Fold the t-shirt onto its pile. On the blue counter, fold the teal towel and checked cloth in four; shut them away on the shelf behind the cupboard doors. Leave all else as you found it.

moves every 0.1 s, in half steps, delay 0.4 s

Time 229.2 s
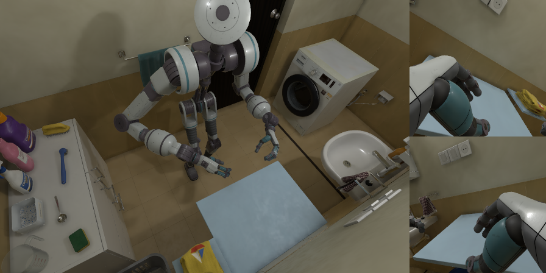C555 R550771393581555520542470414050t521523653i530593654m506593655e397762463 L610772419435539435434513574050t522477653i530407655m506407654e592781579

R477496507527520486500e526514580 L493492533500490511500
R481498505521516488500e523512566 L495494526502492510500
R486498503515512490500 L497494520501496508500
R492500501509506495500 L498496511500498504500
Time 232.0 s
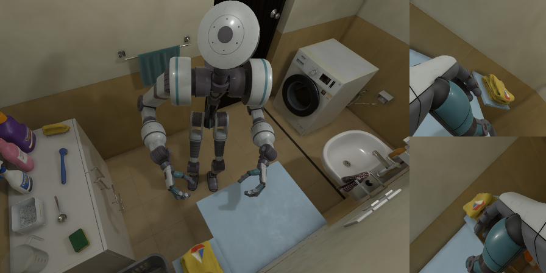C555 R499769358591529470469500405050t521523653i530593654m506593655e420768507 L576769363413529461459499591050t522477653i530407655m506407654e614777521

B506497442
B506497436
B506496431
B507496426
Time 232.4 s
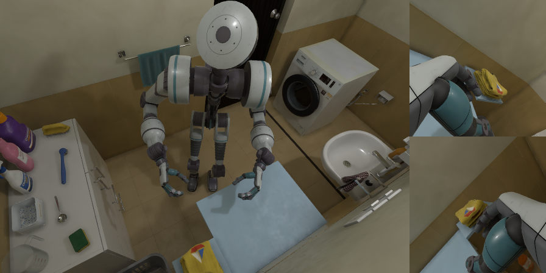C555 R488769360588529462460500408050t521523653i530593654m506593655e424768516 L566769358410529468467499594050t522477653i530407655m506407654e617777512

B507496421
B508496417
B508495415
B508495413
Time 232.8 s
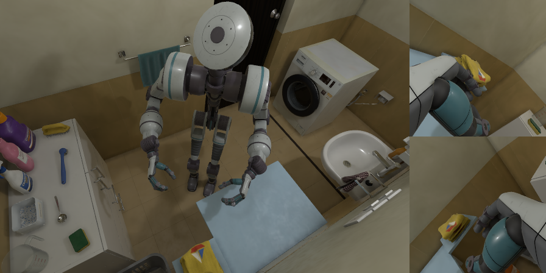C555 R468769367580529447445500417050t521523653i530593654m506593655e432768532 L544769351405529485484499599050t522477653i530407655m506407654e622777493

B508495412
B508495413
B508495414
B508495416
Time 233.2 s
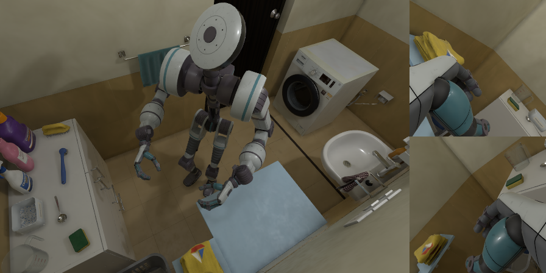C555 R444769382565529430427500432050t521523653i530593654m506593655e448768550 L514769348404529508508499600050t522477653i530407655m506407654e623777468

B507496419
B507496424
B507496428
B506497434
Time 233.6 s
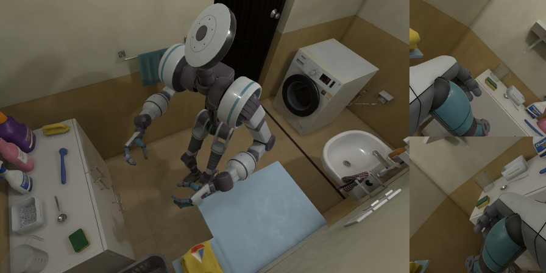C555 R423769403546529416412500452050t521523653i530593654m506593655e468768565 L482769353409529531532499595050t522477653i530407655m506407654e618777442

B505497440
B505497447
B505497454
B504498462
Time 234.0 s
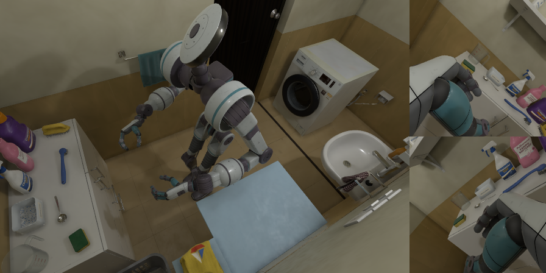C555 R409769425526529408404500473050t521523653i530593654m506593655e489768573 L456769364419529550552499585050t522477653i530407655m506407654e608777421

B503499471
B502499480
B501500489
hold
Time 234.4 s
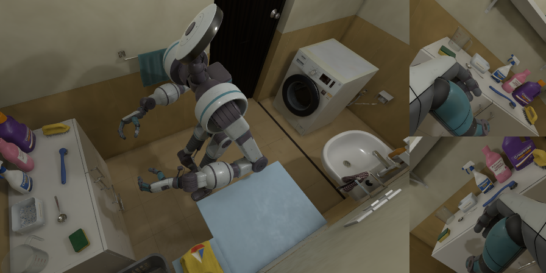C555 R402769443511529405401500488050t521523653i530593654m506593655e504768577 L439769375427529563565499576050t522477653i530407655m506407654e598777407

hold
hold
hold
hold
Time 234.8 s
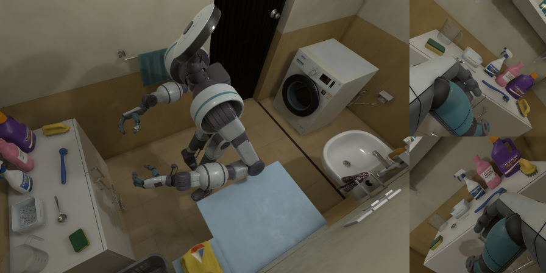C555 R400769451505529404400500495050t521523653i530593654m506593655e511768577 L432769380432529567570499572050t522477653i530407655m506407654e593777402

B500500499
B500500494
B500501487
B501501479
B501502472
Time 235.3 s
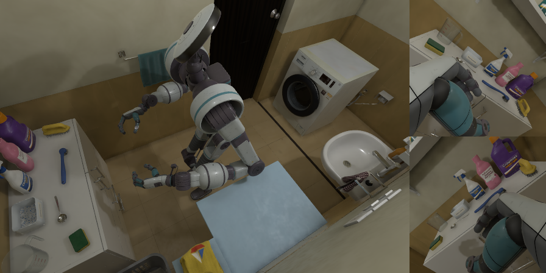C555 R400769450505529404400500495050t521523653i530593654m506593655e511768577 L432769380432529567570499572050t522477653i530407655m506407654e593777402

B501502464
B501503457
B501503450
B502503445
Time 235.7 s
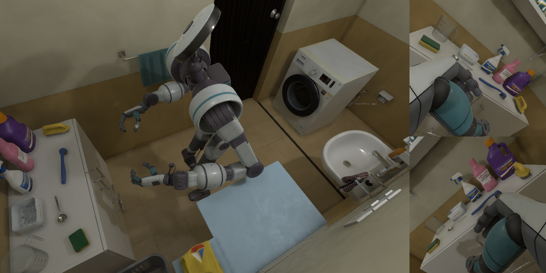C555 R400769455501529404400500499050t521523653i530593654m506593655e515768577 L429769383434529570573499569050t522477653i530407655m506407654e591777399

B502503439
B502504433
B502504428
B502505424
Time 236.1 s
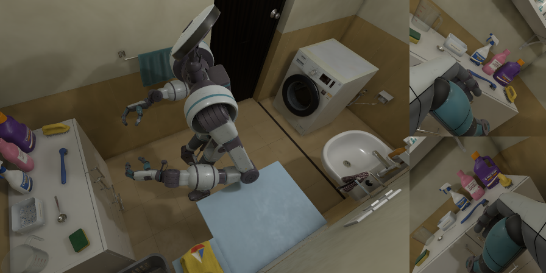C555 R400769469489529405401500512050t521523653i530593654m506593655e528768575 L420769394444529578581499559050t522477653i530407655m506407654e584777390

B502505421
B503505417
B503505414
B503505412
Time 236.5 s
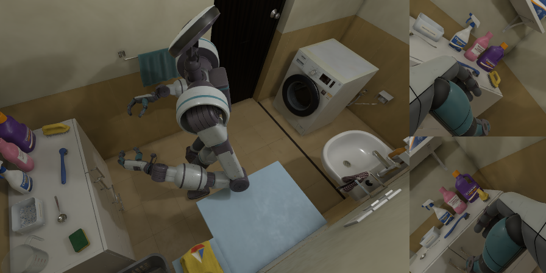C555 R404769490471529409405500531050t521523653i530593654m506593655e549768569 L408769412460529587591499542050t522477653i530407655m506407654e569777377

B503505412
B503505411
B502505411
B502505412
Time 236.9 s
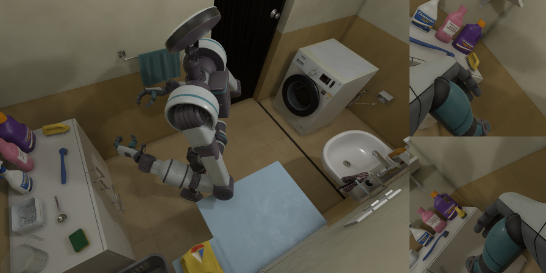C555 R413769513450529418415500553050t521523653i530593654m506593655e574768556 L400769437482529594598499519050t522477653i530407655m506407654e547777365

B503505414
B503505416
B503504418
B502504421
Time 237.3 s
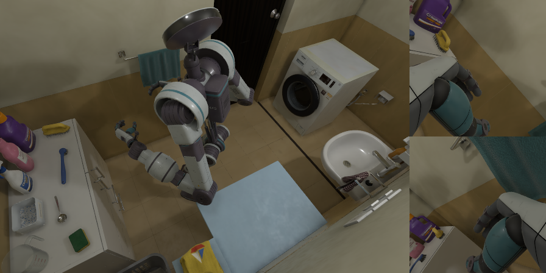C555 R430769535431529434431500572050t521523653i530593654m506593655e596768536 L397769465507529596600499493050t522477653i530407655m506407654e522777357

B502504425
B502504430
B502504436
B502504441
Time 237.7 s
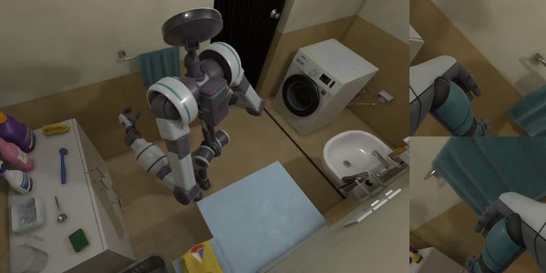C555 R450769552417529452450500587050t521523653i530593654m506593655e611768513 L401769491529529591595499470050t522477653i530407655m506407654e497777357

B502503447
B501502453
B501502460
B501502467
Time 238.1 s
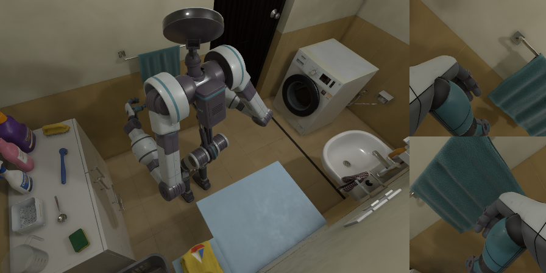C555 R469769561409529469468500595050t521523653i530593654m506593655e620768491 L409769511546529584588499452050t522477653i530407655m506407654e476777361

B501502474
B500501482
B500501490
hold
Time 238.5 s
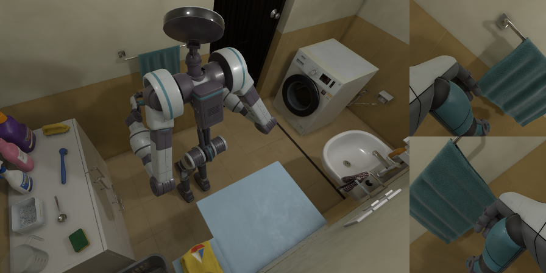C555 R482769565406529482481500598050t521523653i530593654m506593655e623768475 L417769523557529577581499441050t522477653i530407655m506407654e462777367

hold
hold
hold
R502504510499498503500t500501500i500499500m500499500 L494504507503502497500t500498500i500501500m500501500
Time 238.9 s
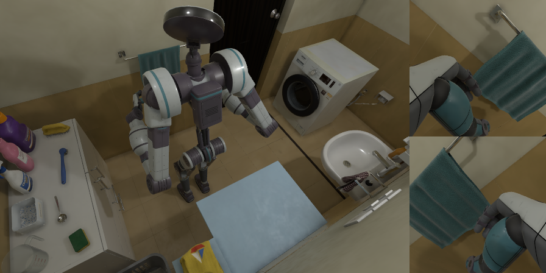C555 R487769566405529486485500599050t521523653i530593654m506593655e623768468 L420769527560529574578499437050t522477653i530407655m506407654e457777369

R504508522498498507500t500505500i500496500m500495500 L483508513504502494500t500495500i500504500m500505500
R505514536496498512500i500495500 L474514523507504491500i500505500
R507518547495496515500t500503500i500499500m500499500 L468516527508504488500t500494499m500502499
R508520550495496515500t501510498i500494499m500497499e546464594 L466518528510504488500t499500500i500501500m500501500
R508520550495496515500t500499500i499500500m500499500e518484566 L466518528510504488500t500497500i500502500m500501500
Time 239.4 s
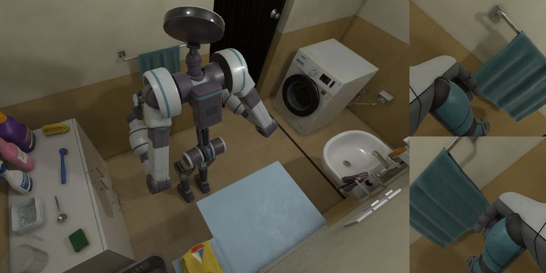C555 R487769567405528485485500599050t521523653i530593654m506593655e624768469 L419769528561528574578499437050t522477653i530407655m506407654e456777370

R508520550493498515500t500506499i500495499m500496499e470528511 L466520530510504488500t501491499i500507499m500504500
R508516555494496517500t499496501i500501500m500501500e431560477 L461518532510504488500t500499500i500501500m500501500
R508520555494496519500m500501500e412570471 L459522533511504485500t500503500i500498500
R507518559495496521500i500502501 L458520535511504485500t499506501
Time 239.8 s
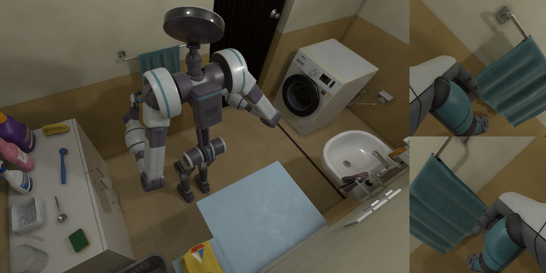C555 R488772575403519482482502598041t521528653i530589654m506589655e633762486 L413771533565519574576497435040t522471653i530412654m506411654e447779373

R508524561494496519500 L460522536511504485500m500499500
R508522561494496517500 L460520536512504487500
R509522558494496517500 L460522536512506487500
R509522558492496518500 L460522535511506485500
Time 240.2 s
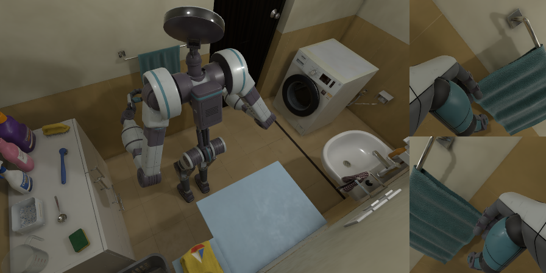C555 R490776586402507479479504598038t521529653i530587654m506588654e622771485 L406774539568506573573496432035t522469653i530414654m506413654e441782381

R507522559492496518500 L458520535511504485500
R507522559494496517500 L460520535511504485500
R507522559494498517500 L462520536512504487500
R508520555496498517500 L464518535510504488500
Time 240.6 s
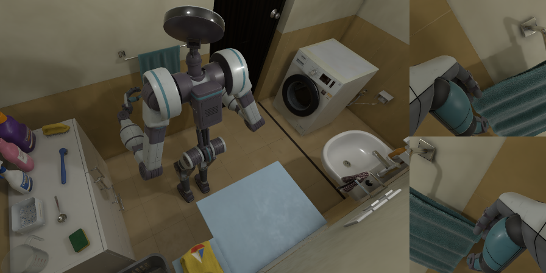C555 R492780598403493476475505597040t521528653i530588655m506588654e607781487 L398778546571493570570495428040t521473653i530412654m506412654e441788395

R506516545495498515500 L470516528508504488500e483506551
R505512535495498510500 L476512522507504491500e478502532
R502508523498498505500 L485508512504502494500e480500516
R502502510 L493502505e489498504
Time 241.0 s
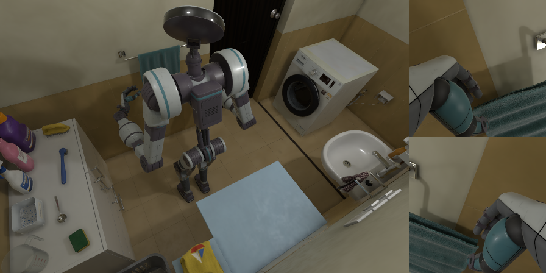C555 R493784610406479474472506596040t521528653i530588655m506588654e594786495 L389782553572479566566494425040t521472653i530412654m506412654e439791409

hold
hold
hold
hold
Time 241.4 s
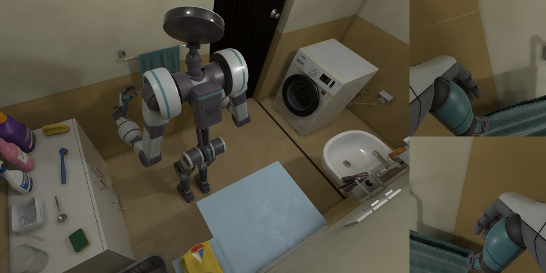C555 R494787618409470472469506595040t521528653i530588655m506588654e587788502 L384784558572470562564494423040t521472653i530412654m506412654e435792418

R501488497501502497500 L503488497497500503500
R503474490503502492500 L507472491495498508500
R506454481506502487500 L513454482494498513500
R508444476509502484500 L516444479491498516500
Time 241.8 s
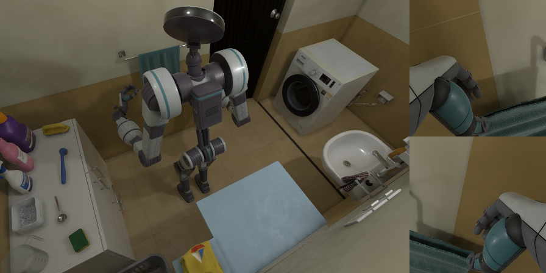C555 R494787618409470472469506595040t521528653i530588655m506588654e587788502 L384784557572470563564494423040t521472653i530412654m506412654e435792417

R507432474510502481500e575468495 L517434477490498519500
R507430474512502481500e585460500 L519430476489496521500
R508428471511502479500 L521430475489496521500
R508430471511502479500 L521430475489498521500
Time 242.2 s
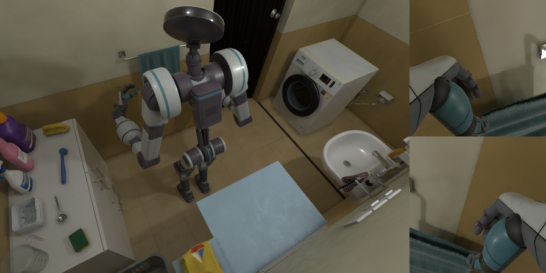C555 R495782617407475473471505595040t521528653i530588655m506588654e592786500 L385780556573476564565495424040t521472653i530412654m506412654e434791412

R509426473512504481500 L520428473489498521500
R507428474510504481500 L519428476489498521500
R505426474509502479500 L519428478489498521500
R504426477511500479500e606388558 L519426482489500521500
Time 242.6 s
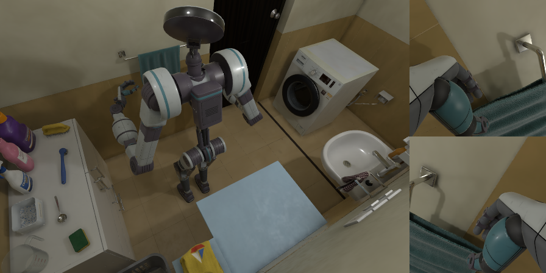C555 R496768611404491473473502596040t521528653i530588655m506588654e609778500 L389766552574492567567498426040t521472653i530412654m506412654e425785399

R502426482511500479500e595380569 L517428489489500521500
R497428486510498477500e567398564 L516428496489502521500
R493428492510496477500e546410564 L512430504486504520500
R489428498510496477500e532418563 L509428507486506520500
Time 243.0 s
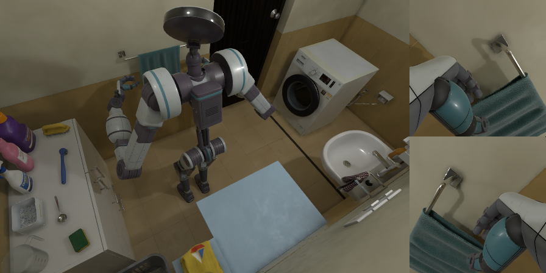C555 R498754605403507476475499597040t521528653i530588655m506588654e629763506 L393752547572509568569502427040t521472653i530412654m506412654e411775386

R487428501510496477500e521430561 L507430508486506520500
R487428501510496477500 L510430509487506522500
R489430498510496477500 L512432508487504522500
R489428498510496477500 L512428508487504522500
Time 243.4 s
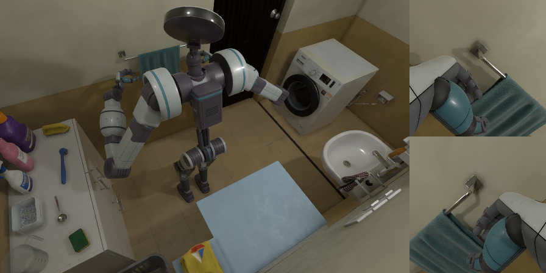C555 R497739602406525475473495596040t521528653i530588655m506588654e644741519 L397738545570526566567506426040t521472653i530412654m506412654e398767385

R489428498510496477500 L512430508484506521500
R487430499510496477500 L510434509486506520500
R482444503507496480500 L506446515489504517500
R479460508505496485500 L505462519492504514500
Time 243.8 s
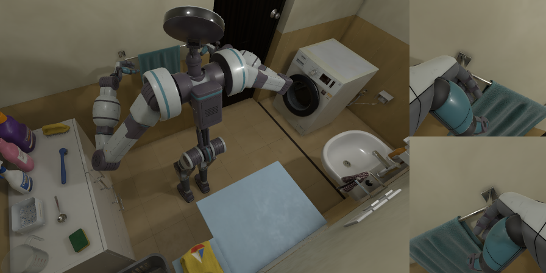C555 R495725601412541475469492595040t521528653i530588655m506588654e647728531 L399724547567543560564508423040t521472653i530412654m506412654e383759392

R481468512505498490500 L505468524493502511500e469480559
R480472516505498492500 L504474528495502508500e482496565
R475482520504500494500e465518539 L503484535498502505500e490504564
R467494525e448566537 L501494542499502503500e494504558
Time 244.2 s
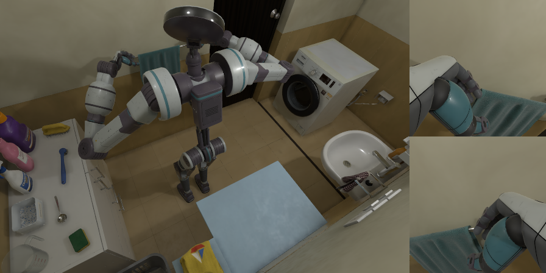C555 R492712601421557476465491593040t521528653i530588655m506588654e647712545 L401712549562557554560509421040t521472653i530412654m506412654e368748403

R461502528499500498500e435586537 L499500548
R456502532e431574539 L496502553
R453506535 L495508555500500500500
R458506531 L495506549
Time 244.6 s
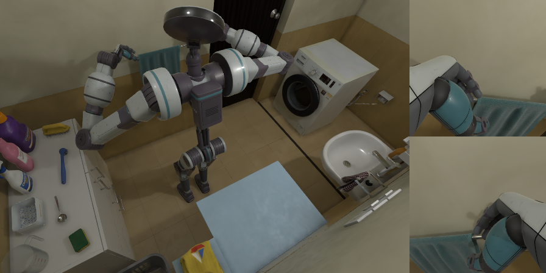C555 R488707604426563477463490592040t521528653i530588655m506588654e643706554 L401707554559563550558510419040t521472653i530412654m506412654e363745416

R470504522 L497502537
R485502510 L499502520
R496500501 L502500506
hold
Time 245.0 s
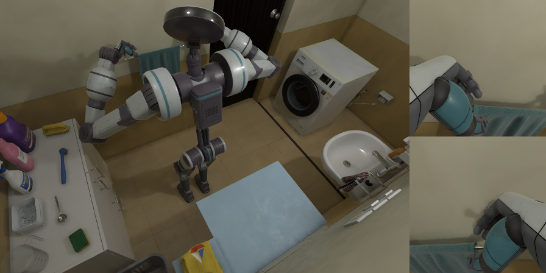C555 R479707610426563476463491592040t521528653i530588655m506588654e629721562 L401707565559563550558509419040t521472653i530412654m506412654e362747427

hold
hold
hold
R499502503 L498500501
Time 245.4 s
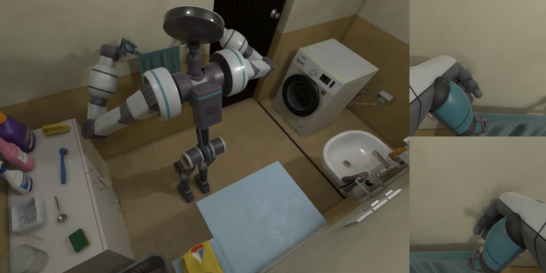C555 R474708613426563476463491592040t521528653i530588655m506588654e624725565 L400708570559563550558509419040t521472653i530412654m506412654e363748432

hold
hold
hold
R498502501 L499502503
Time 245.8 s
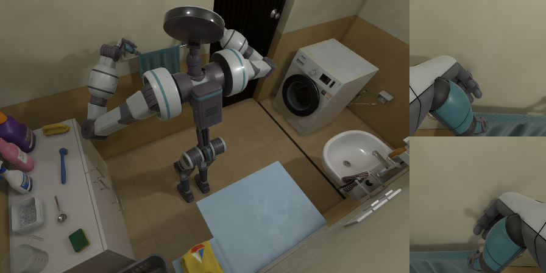C555 R474708613426563477463491592040t521528653i530588655m506588654e624725565 L400708570559563550558510419040t521472653i530412654m506412654e363748432

R494504500502500499500 L500506506
R489506500 L503510507
R487506501 L503510507
R490506502 L503508507
R490506502 L503508507
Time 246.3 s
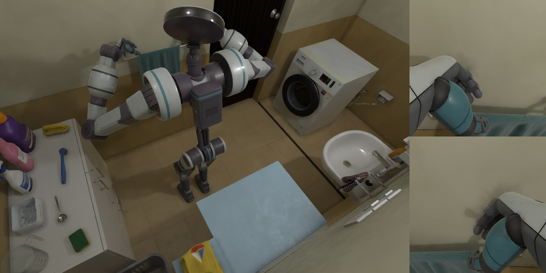C555 R474708613426563477463491592040t521528653i530588655m506588654e624725565 L400708570559563550558510419040t521472653i530412654m506412654e363748432

R489506500 L503508507
R489506500 L503510507
R491506499 L503510507
R492508501 L502510506
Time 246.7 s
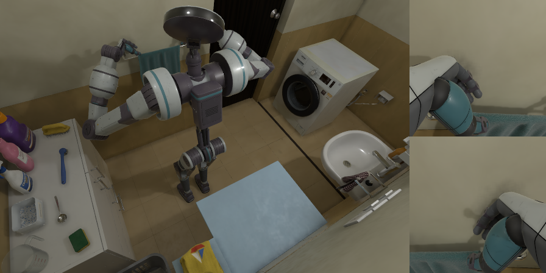C555 R472709613426564477463490592040t521528653i530588655m506588654e622727566 L400710572559563550558510419040t521472653i530412654m506412654e364749433

R492508501 L502510506
R491508499502498499500 L504510505
R491508499 L504510505
R493510498 L502510506
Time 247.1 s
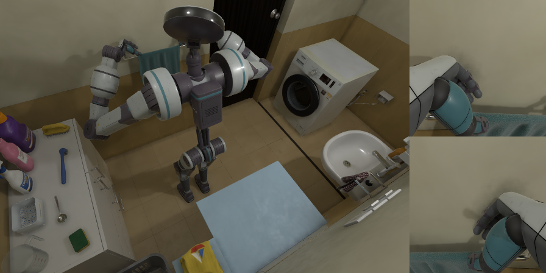C555 R470711613426564477463490592040t521528653i530588655m506588654e620728566 L401712574559563550558510419040t521472653i530412654m506412654e365750434

R493510498 L502510506
R495512498 L503510503
R495512498 L505510502
R495512498 L505510502
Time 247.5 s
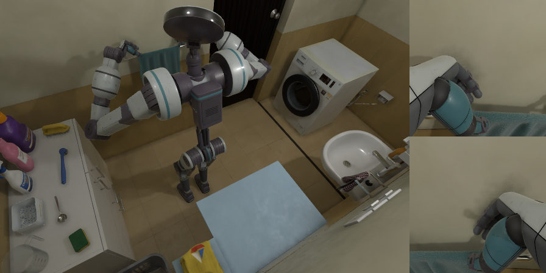C555 R468712613427564477462490592040t521528653i530588655m506588654e618730567 L402714575559563550558510419040t521472653i530412654m506412654e366751434

R495510498 L505512502
R496510500 L503512503
R496510500 L503512503
R495512498 L505510502
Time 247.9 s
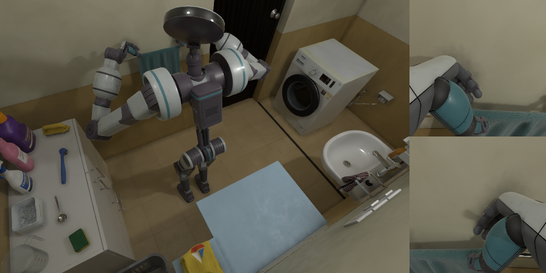C555 R467715613427564477462490592040t521528653i530588655m506588654e617731566 L402716575559563550558510419040t521472653i530412654m506412654e366752434

R495512498 L505512502
R495512498m499501500 L503512503
R497512497 L503510503
R495514498 L505510502
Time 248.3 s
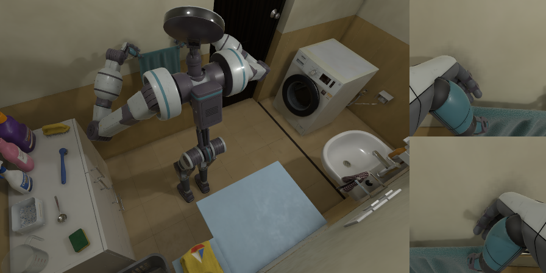C555 R466717612427564477462490592040t521528653i530588655m506588654e617733566 L403718576559563550558510419040t521472653i530412654m506412654e367753434

R495512498 L505510502
R496508500 L503508501
Rm501500500
hold
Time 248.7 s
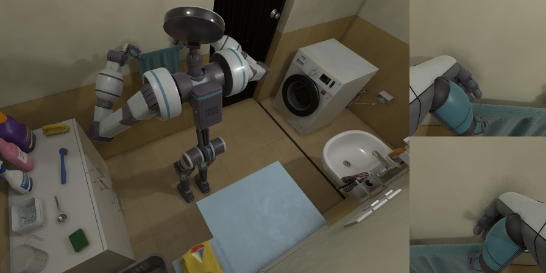C555 R465719612427564477462490592040t521528653i530588655m505588654e616734565 L404720576559563550558510419040t521472653i530412654m506412654e368754434

R500500500
hold
R500502500t501504500i500496500m500497500 Lt500495500i500503500m500503500
R501504497t501505500i500494500m500496500 L500502500t500494500i500504500m500504500
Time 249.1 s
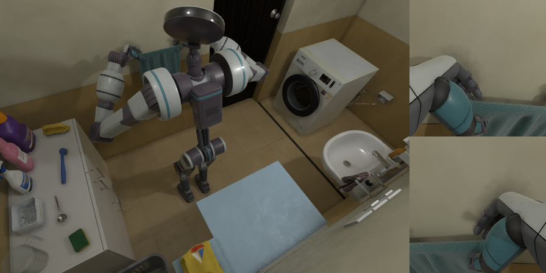C555 R465721611427564477462490592040t521528653i530588655m506588654e616735565 L405722577559563550558510419040t521472653i530412654m506412654e369755434

R501506497498500501500m500496500 Lt500494500i500504500m500504500
R502506495t500504500i500494500m500496500 L501502502498500501500t500495500i500504500m500505500
Rt500504500i500494500m500496500 Lt500496500i500504500m500504500
Ri500494500m500496500 Lt500496500i500504500m500504500
Rt500504500i500494500m500496500 Lt500495500i500504500m500505500
Rt500504500i500494500m500496500 Lt500495500i500504500
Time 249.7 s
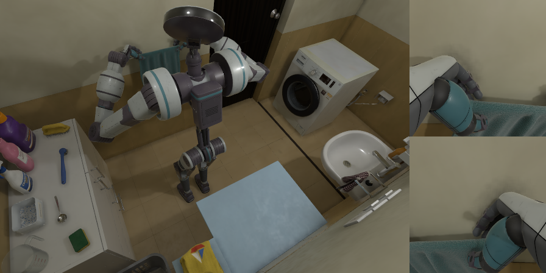C555 R465721611427564477462490592032t522532653i530583655m506585654e616735564 L405722577559563550558510419032t521467653i530415654m506415654e369755433

Rt500504500i500494500m500496500 Lt500495500i500504500m500505500
Rt500505500i500493500m500496500 Lt500495500i500505500m500505500
Rt500506500i500492499m500496500 Lt500495500i500505500m500505500
Rt500507500i500495499m500496500 Lt500494500i500506500m500505500
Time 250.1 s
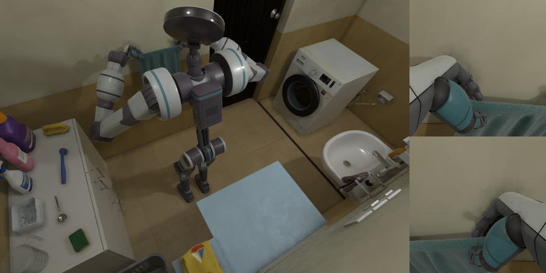C555 R465722611426563477462490592023t522535653i530576655m506580654e617735564 L405722577559564549558509419022t522462653i530420654m506420654e369755434

Rt500502499i500496498m500495500 Lt500498499i500507499m500506499
Rm500495500 Li500502499m500507499
Rm500495500 Lm500507499
Rm500495500 Lm500507499
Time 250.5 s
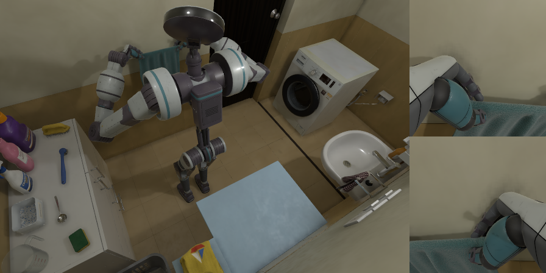C555 R465722611426563477462490592017t521537654i530573656m506575654e617735564 L405722577559564549558509419015t522459654i530422655m506425655e369755434

Ri500497499m500495500 Lm500505498
Rm500495500 Lt500493499i500505499m501504498
Rm500495500 Lt501489497i500508498m501505497
R503498497m500497500 Lt501485496i500510497m501506497
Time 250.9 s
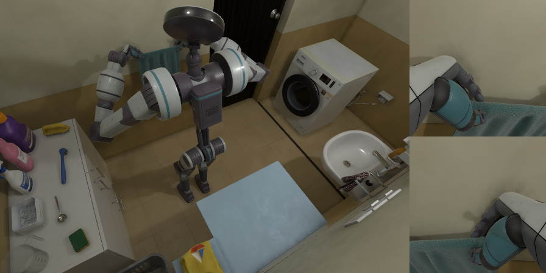C555 R465722611426563477462490592014t521536654i530573655m506570654e616736564 L404722577559564549558509419014t522460654i530423655m505428656e369755434

Rt501508499i499494499m500499499 Li499510497m500507497
Rt501512497i499490497m500498498
R501498497t501515496i499488496m500496497
Ri500487496
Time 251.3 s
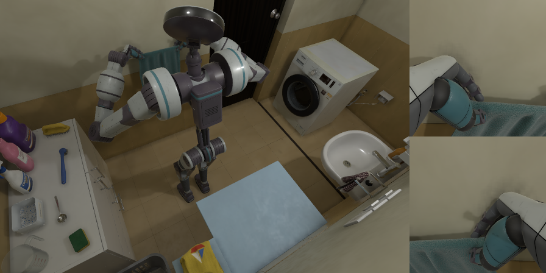C555 R465722611426564477462490592012t521536654i530573655m506564655e616736564 L404722577559564549558509419013t522459654i530423655m506429656e369755434

hold
hold
hold
hold
